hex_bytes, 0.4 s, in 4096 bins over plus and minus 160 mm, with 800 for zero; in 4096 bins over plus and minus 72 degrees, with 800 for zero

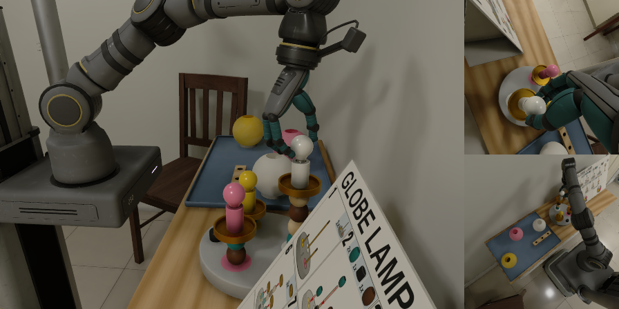R 101 184 495, 42 90 12, -86 44 -26, 29, tips 12 18 105, 18 61 106, 3 59 105. Base. Camera 410, -1 38 93, 100 3 0

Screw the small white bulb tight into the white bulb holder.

8137E580A8035F73CF6F37FF797801800859801801864801800800800
